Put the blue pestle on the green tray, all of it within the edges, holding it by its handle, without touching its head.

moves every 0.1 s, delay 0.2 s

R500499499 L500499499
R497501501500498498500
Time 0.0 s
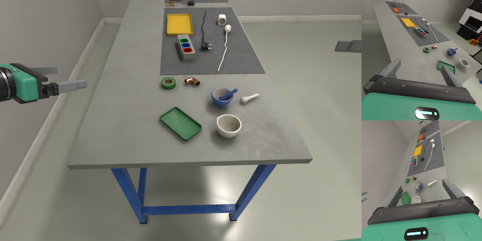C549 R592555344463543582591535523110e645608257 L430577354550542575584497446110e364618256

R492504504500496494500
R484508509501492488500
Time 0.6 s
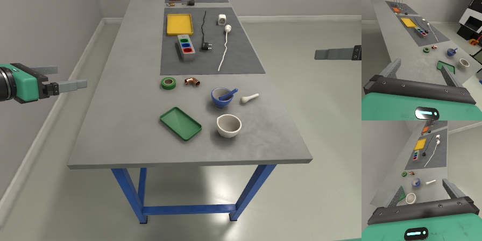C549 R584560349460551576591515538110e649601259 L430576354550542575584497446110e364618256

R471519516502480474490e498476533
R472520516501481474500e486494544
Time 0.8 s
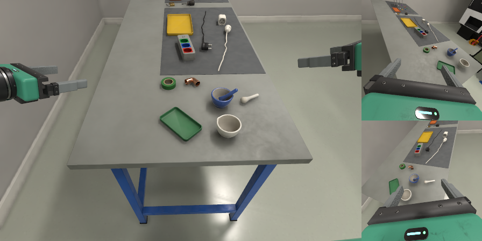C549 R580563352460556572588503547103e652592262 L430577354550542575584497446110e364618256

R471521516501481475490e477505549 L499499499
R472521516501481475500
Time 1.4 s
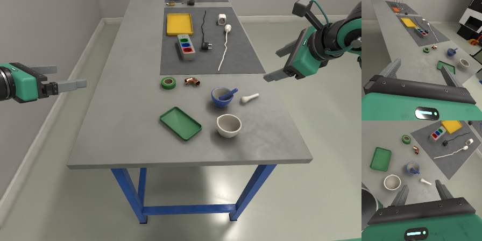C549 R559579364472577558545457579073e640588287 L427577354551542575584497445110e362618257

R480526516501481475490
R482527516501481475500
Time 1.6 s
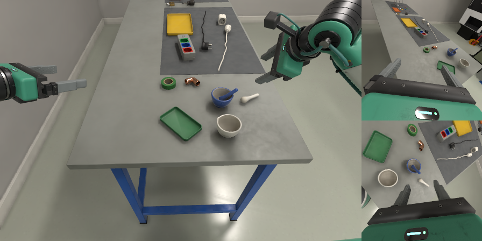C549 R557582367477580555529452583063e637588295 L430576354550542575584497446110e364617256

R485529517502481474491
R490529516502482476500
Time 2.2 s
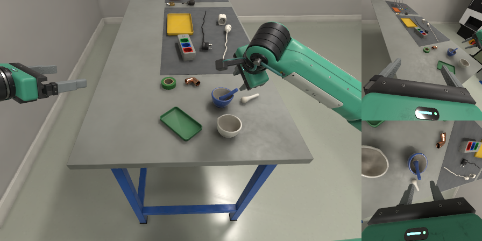C549 R546602379503585553464452580044e622588308 L428577354551542575584497445110e362618257

hold
hold
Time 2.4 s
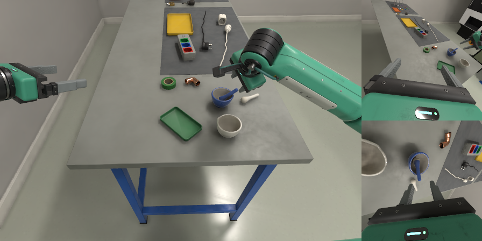C549 R546605380505585553458454578044e621588309 L428577354551542575584497445110e362618257

hold
R501499499
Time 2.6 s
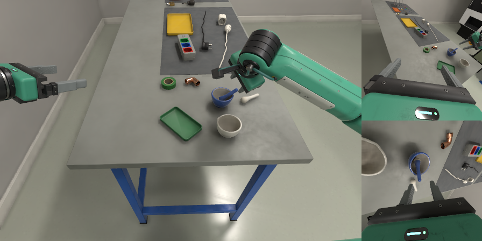C549 R546605380506585553457454578044e621588309 L427577354551542575584497445110e362618257

R501499499
R501498498
R501498498
hold
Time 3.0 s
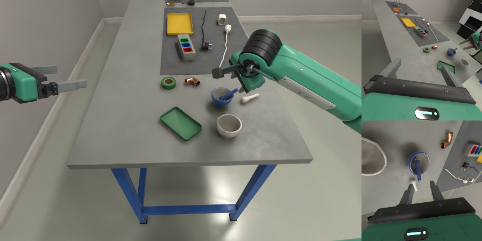C549 R546605380506585553457454578044e621588309 L427577354551542575584497445110e362618257

hold
R500500500
R501506502
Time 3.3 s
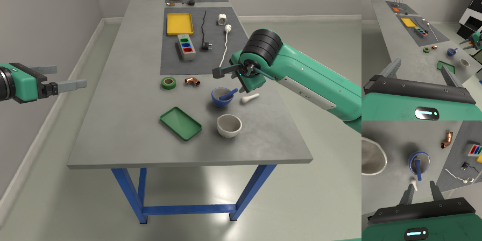C549 R546605380506585553457454578044e621588309 L427577354551542575584497445110e362618257

R502512505
R502518507
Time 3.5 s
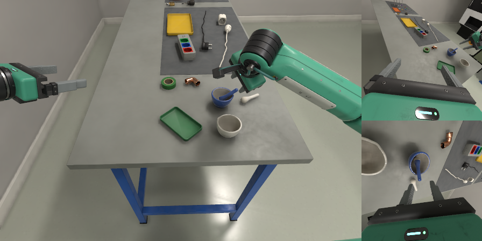C549 R546605380506585553457454578044e621588309 L427577354551542575584497445110e362618257

R502520509501500500500
R501519508
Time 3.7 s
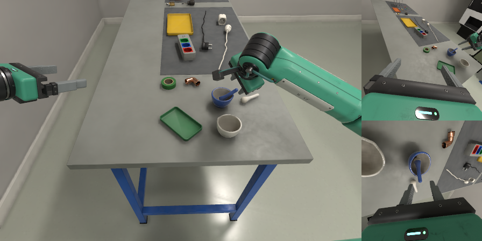C549 R547609382506585553457454578044e621589309 L428577354551542575584497445110e362618257

R501515506500500500488
R501511504
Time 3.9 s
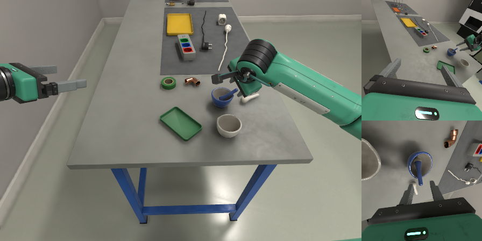C549 R547613384506585553458454578044e621590308 L427577354551542575584497445110e362618257

R501507503
R501503501
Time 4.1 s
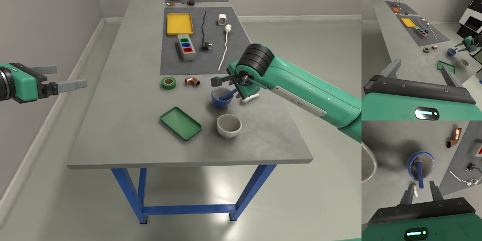C549 R547616385506585553458454578033e621591308 L427577354551542575584497445110e362618257

hold
hold
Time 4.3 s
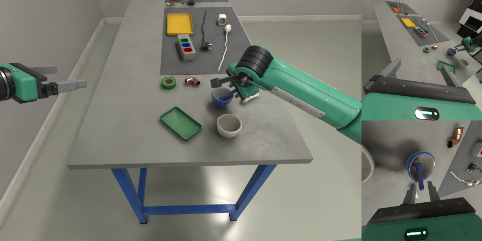C549 R547618386506585553458454578032e621592308 L427577354551542575584497445110e362618257

R500499499501500500468
hold
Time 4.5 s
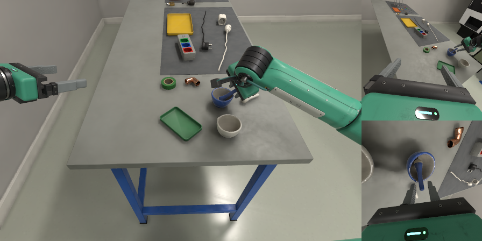C549 R547618386506585553457454578032e621592308 L427577354551542575584497445110e362618257

hold
hold
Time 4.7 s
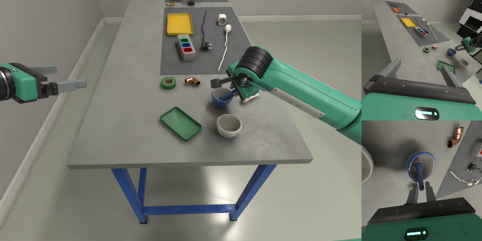C549 R547618386506584554457454578012e621592308 L427577354551542575584497445110e362618257

hold
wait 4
R500498499
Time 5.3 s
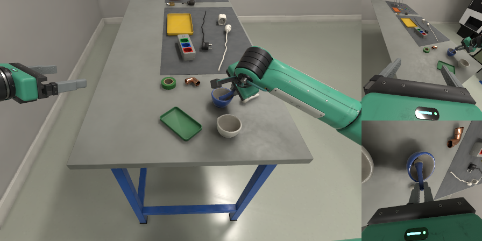C549 R547618386506584554457454578011e621592307 L427577354551542575584497445110e362618257

hold
hold
hold
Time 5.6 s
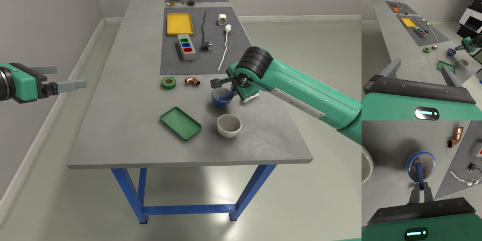C549 R547618386506584554457453578011e621592308 L427577354551542575584497445110e362618257

R500491498500501501500
R498481497500502503500
R493472492501508511500e497500502
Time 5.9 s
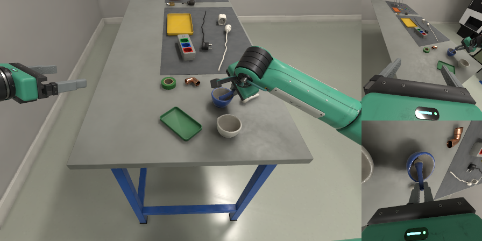C549 R547618386506584554457453578011e621592308 L427577354551542575584497445110e362618257

R486468486501514519500e496506500
R476476479500518523500
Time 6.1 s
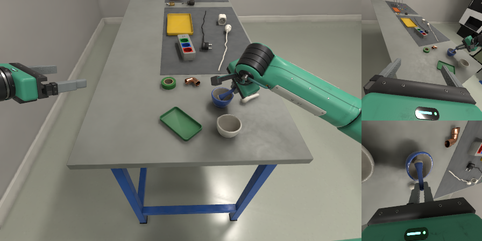C549 R547614386505584553459453578011e621591308 L427577354551542575584497445110e362618257

R467486474498519525500
R461496472496519525500
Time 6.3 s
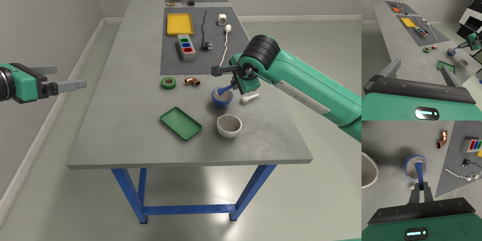C549 R544608383499584554474448581011e620592308 L427577354551542575584497445110e362618257

R461502472495518524500
R460508471493518524500
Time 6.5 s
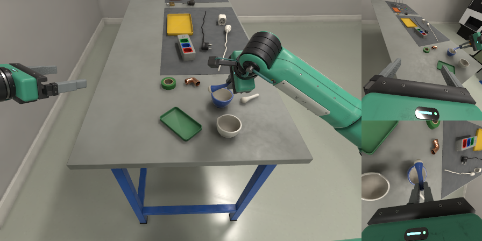C549 R539604378491584554496446584011e620595309 L430576354550542575584497446110e364617256

R460511471491518524500
R461515472489518523500
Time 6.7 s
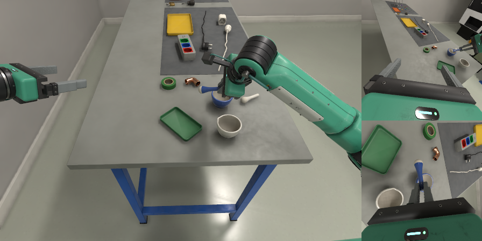C549 R529605372483583552516450585011e613601308 L427577354551542575584497445110e362618257

R462518473488517522500
R467521476489515519500
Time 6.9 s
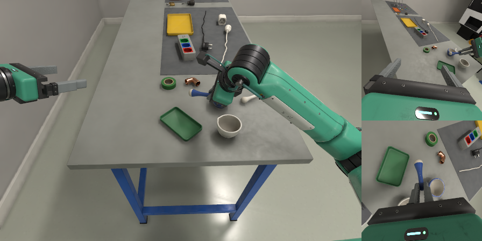C549 R520608366475583550536460584011e608608308 L428577354551542575584497445110e362618257

R474521481490512515500e479531484
R483518488493507509500
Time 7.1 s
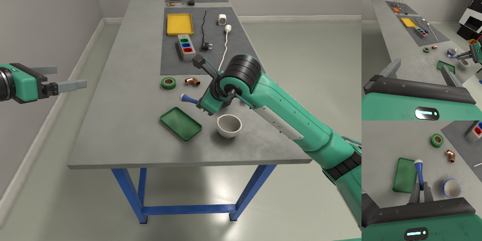C549 R514611362470583547549471582011e603615306 L428577354551542575584496445110e362618257

R491513493497503504500
R497506496499501502500
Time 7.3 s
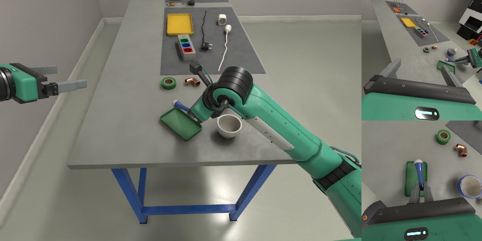C549 R506616357463582543562487578011e599622302 L428577354551542575584496445110e362618257

hold
hold
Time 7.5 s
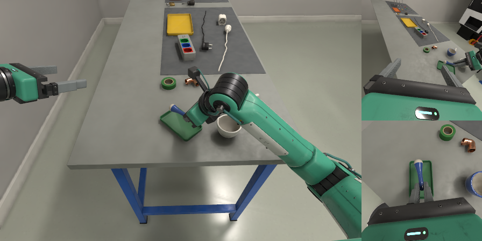C549 R506619355461582542564492576011e599624301 L430576354550542575584496446110e365617256

R501506499501500500500
R501513499
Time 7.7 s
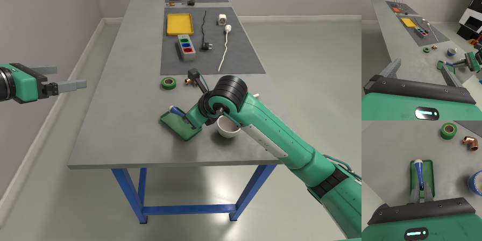C549 R503620355460582542565493576011e597625300 L428577354551542575584497445110e362618257

R502517499501500501500
R502516499501500501500
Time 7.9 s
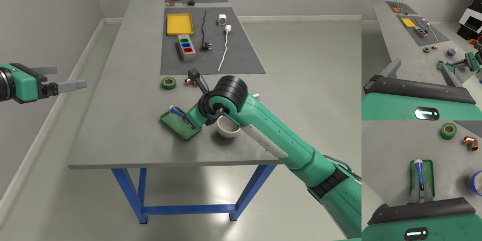C549 R505620355460582542564492576011e600625299 L430577354550542575584496446110e365617256

R502514499
R501511499501500500500
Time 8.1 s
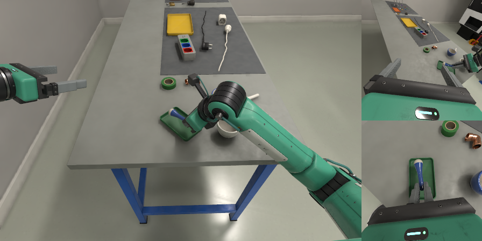C549 R506624355460581542564492576011e601626297 L430577354550542575584496446110e365617256

R500507499
R501504499
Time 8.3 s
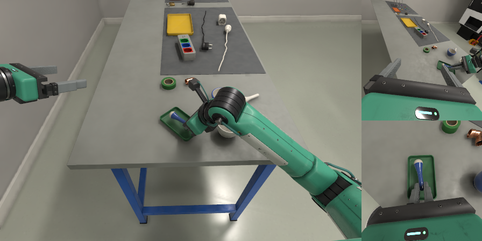C549 R506627355460581542564492576011e602627295 L430576354550542575584497446110e365617256

R501502499
hold
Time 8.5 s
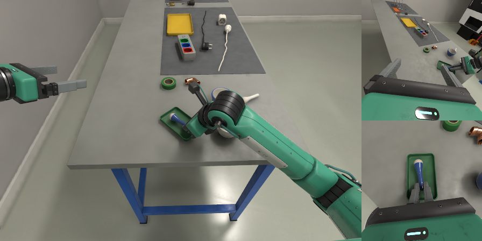C549 R506629355460581543564492576011e602628294 L430577354550542575584496446110e365617256

hold
R500499499500500500517
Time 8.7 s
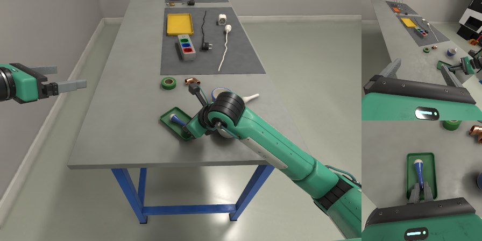C549 R506630355460581543564492576011e602628294 L430577354550542575584496446110e365617256

R500497499
R502490498
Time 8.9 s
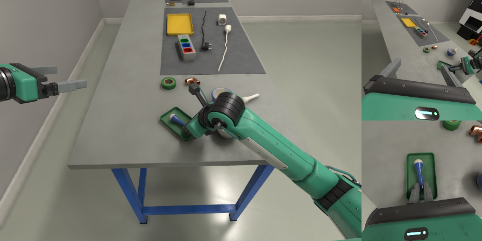C549 R506630355460581543564492576011e602628294 L430577354550542575584497446110e365617256

R504481496500500500526
R507468492
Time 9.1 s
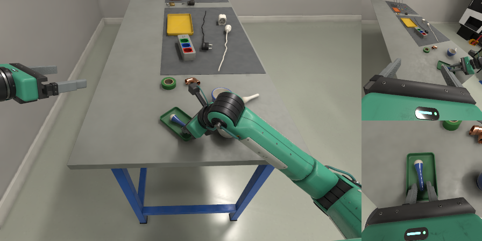C549 R506630355460581543564492576028e602628294 L430577354550542575584496446110e365617256

R510458488500500500532
R514453486
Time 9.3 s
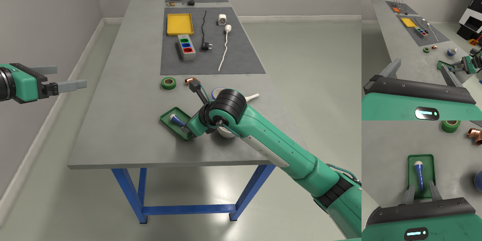C549 R507626354460581543564492576050e602627295 L430577354550542575584496446110e365617256

R515456485500500500509
R512465487
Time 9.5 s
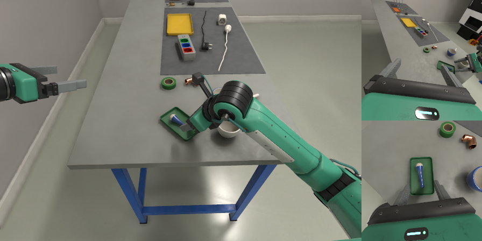C549 R506618352460581543565491576076e600624298 L427577354551542575584496445110e362618257

R508476490e499493508
R504489495
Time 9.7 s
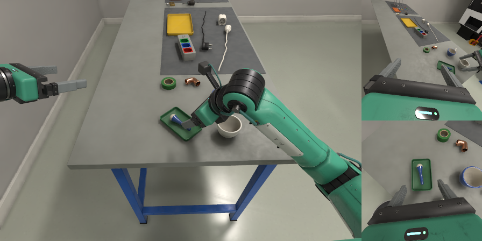C549 R511610349460581543564491576085e604620301 L430577354550542575584496446110e365617256

R502496498
hold
